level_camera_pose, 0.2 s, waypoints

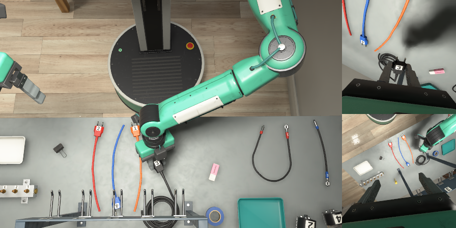R -310 588 206, 16 97 -16, 95 -20 -24, 99. L -35 989 106, 4 89 -46, 88 19 44, 34. Camera 1112, 1 96 27, 100 -1 0
R422647302516597484595480476099 L491747277504589454588519544034

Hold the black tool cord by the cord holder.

R422652301523595478589471466099 L488738277504587450579528554000
